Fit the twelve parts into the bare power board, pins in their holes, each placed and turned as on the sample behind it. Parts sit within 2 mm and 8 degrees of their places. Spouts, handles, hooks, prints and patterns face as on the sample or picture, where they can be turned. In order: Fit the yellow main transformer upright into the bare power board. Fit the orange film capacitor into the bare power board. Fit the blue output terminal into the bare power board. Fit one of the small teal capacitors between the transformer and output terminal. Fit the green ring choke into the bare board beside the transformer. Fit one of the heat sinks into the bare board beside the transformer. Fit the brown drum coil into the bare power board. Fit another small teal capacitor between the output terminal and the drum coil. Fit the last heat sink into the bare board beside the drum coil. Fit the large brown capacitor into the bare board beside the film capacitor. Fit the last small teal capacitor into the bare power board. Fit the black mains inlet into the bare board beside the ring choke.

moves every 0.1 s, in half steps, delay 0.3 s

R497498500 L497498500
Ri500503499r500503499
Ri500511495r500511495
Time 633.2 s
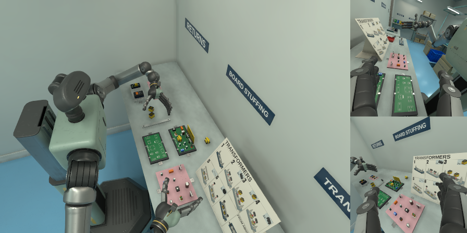C547 R505706339549520585583519447126t500425645i523574647m500574647r477574647e409736274 L473717469515522404404479480126t500576645i523426647m500426647r477426647e391727541

Ri500517491r500517491
Ri500521487r500521487
Ri500516489r500516489
Ri500511492r500511492
Ri500507495r500507495
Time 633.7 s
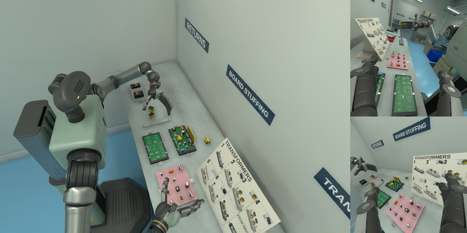C547 R505706339549520585583519447126t500425645i523589639m500574647r477589639e409736274 L473717469515522404404479480126t500576645i523426647m500426647r477426647e391727541

hold
Ri500502498r500502498
R497496500 L497496500
R497490500i500501499r500501499e500490500 L497490500e500490500
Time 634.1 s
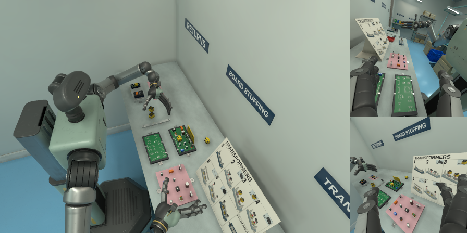C547 R505706339549520585583519447126t500424645i523601630m500574647r477601630e409736274 L473717469515522404404479480126t500576645i523426647m500426647r477426647e391727541

R497480500i500504496r500504496e500480500 L497480500e500480500
R497472500i500504496r500504496e500470500 L499472499e501470499
R499464499e500462500 L499464499e503464500
R499454499i500502498r500502498e501456499 L497456500e503458500
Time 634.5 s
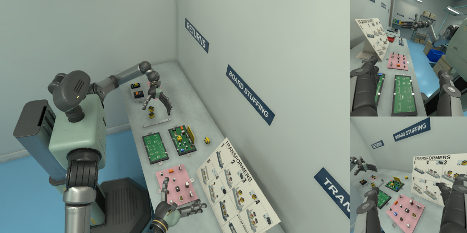C547 R505704339549520585583519447126t500424645i523600632m500574647r477600632e409735274 L473715469515522404404479480126t500576645i523426647m500426647r477426647e391727541

R497448500e506454497 L497448500e503456500
R497446500e506454497 L497446500e504454501
R499454501e504456498 L499454501e501456501
R499456501e501458499 L497458500e500458500
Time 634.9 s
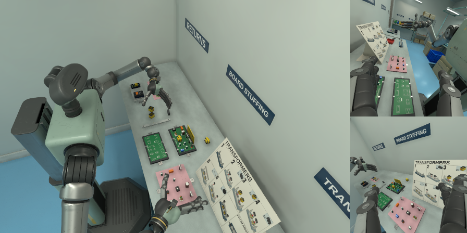C547 R505696339549520585583519447126t500424645i523599632m500574647r477599632e409727274 L473707469515522404404479480126t500576645i523426647m500426647r477426647e391719541

R497458500e500460500 L497460500e500460500
R497456500e500458500 L497456500e503460500
R497456500e500458500 L497454500e503458500
R497458500e500458500 L497458500e500458500
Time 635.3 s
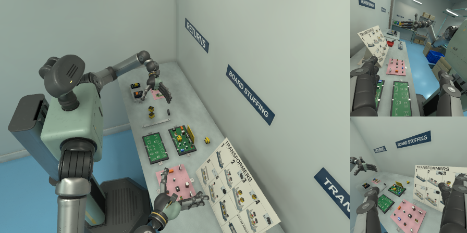C547 R505685339549520585583519447126t500424645i523599632m500574647r477599632e409715274 L473696469515522404404479480126t500576645i523426647m500426647r477426647e391707541

R497458500e500460500 L497460500e500458500
R497458500e500458500 L497458500e500458500
R497456500e501458499 L497456500e503458500
R497458500e500460500 L499458499e503460500
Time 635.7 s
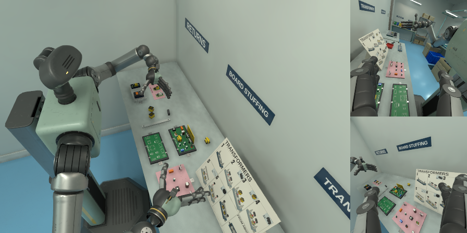C547 R505676339549520585583519447126t500424645i523599632m500574647r477599632e409708274 L473687469515522404404479480126t500576645i523426647m500426647r477426647e392700541

R497460500e500460500 L499460499e500460500
R497460500e500460500 L497460500e500460500
R497462500e500460500 L497462500e500460500
R497460500e500460500 L497460500e500460500
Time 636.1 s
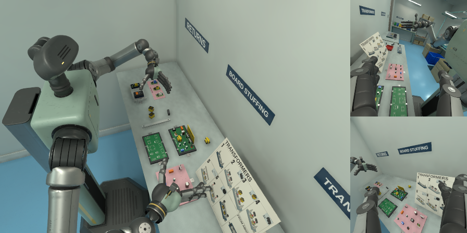C547 R505667339549520585583519447126t500424645i523599632m500574647r477599632e409699274 L474678469515522404404479480126t500576645i523426647m500426647r477426647e392691541

R499460499e500460500 L497460500e500460500
R499458499e503460500 L497458500e503460500
R497456500e503458500 L497456500e503458500
R497456500e500458500 L497458500e500458500
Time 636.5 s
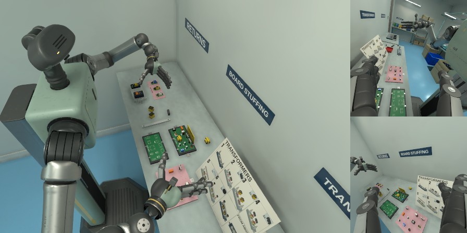C547 R505659339549520585583519447126t500424645i523599632m500574647r477599632e409691274 L474670469515522404404479480126t500576645i523426647m500426647r477426647e391682541

R497456500e500456500 L497456500e500458500
R497458500e500458500 L497458500e500458500
R497462500e499460501 L497462500e500460500
R497472500e494464503 L497472500e499462499
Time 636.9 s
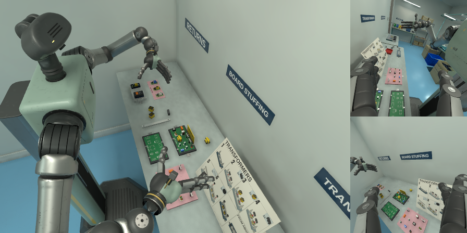C547 R505649339549520585583519447126t500424645i523599632m500574647r477599632e409679274 L474659469515522404404479480126t500576645i523426647m500426647r477426647e391671541

R497480500e496474502 L497480500e499474499
R497490500 L497490500e500488500
hold
hold
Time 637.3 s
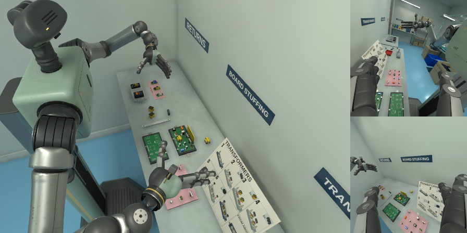C547 R505643339549520585583519447126t500424645i523599632m500574647r477599632e409673274 L473653469515522404404479480126t500576645i523426647m500426647r477426647e391665541

B500502501
B498510505
R496496502 B495524512
B492539518
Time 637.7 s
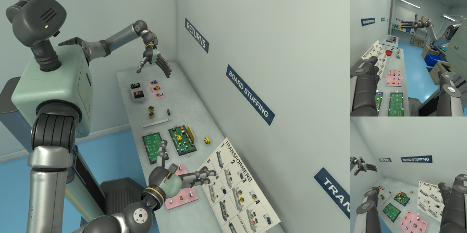C547 R505642339549520585583520447126t500424645i523599632m500574647r477599632e408672275 L474653469515522404404479480126t500576645i523426647m500426647r477426647e391663541

B490549523
B489555527
B488557528
B489552525
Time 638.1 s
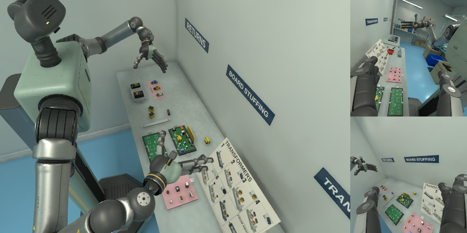C547 R503643354546519587585520451126t500424645i523599632m500574647r477599632e409672284 L467653482519522404405479477126t500576645i523426647m500426647r477426647e382663550

B491543520
B494531515
Ri500504496r500504496 B497516508
hold
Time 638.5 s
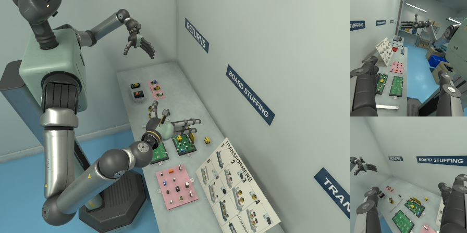C547 R495642392538520590589519458126t500424645i523599632m500574647r477599632e408672314 L447653517527521406408479468126t500576645i523426647m500426647r477426647e357663576

Ri500503498r500503498
hold
Ri500503497r500503497
hold
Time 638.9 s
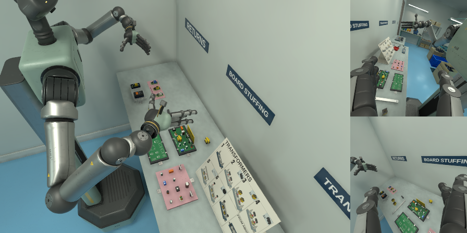C547 R495642396537520591589520459126t500424645i523600632m500574647r477600632e408671318 L445653520528522407408479467126t500576645i523426647m500426647r477426647e353663580

hold
hold
hold
hold
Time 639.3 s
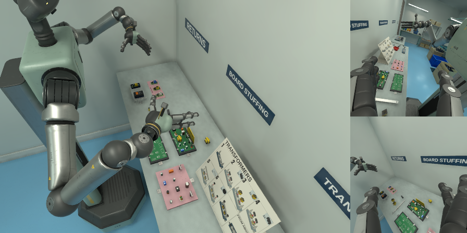C547 R494642396537520591589519459126t500424645i523602629m500574647r477602629e408672318 L445653520528522407408479467126t500576645i523426647m500426647r477426647e353663579

hold
R500498503t500503500m500497500
R503500508497502500500t500507500m500493500
R513512518490508502500t500510500m500491500e527508509
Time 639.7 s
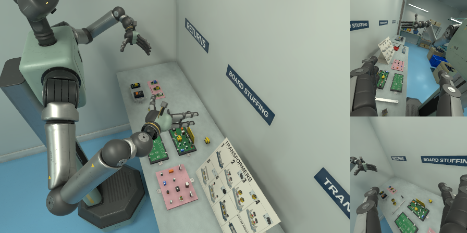C547 R494642396537520591589520459126t500424645i523603629m500574647r477603629e408672318 L445653520528522407408479467126t500576645i523426647m500426647r477426647e353663580

R522526526487512505500t500511500m500490500e553530531
R531544535485512505500t500509500m500490500e546528530
R535562539483512506500t500508499m500489499
R534570537483514506500t500506499m500489499
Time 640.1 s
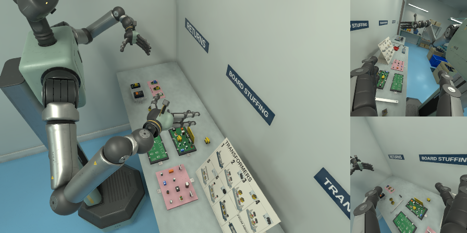C547 R498645400541525588587518454112t500434645i523603629m500564647r477603629e414674321 L445653520528522407408479467126t500576645i523426647m500426647r477426647e353663580

R531570537483516506500t500506500m500489500
R531572537483516506500t500506500m500490500e524500506
R534572537483514506500t500508500m500489500e533506515
R536574537483514509500t500509500m500489500e540512524
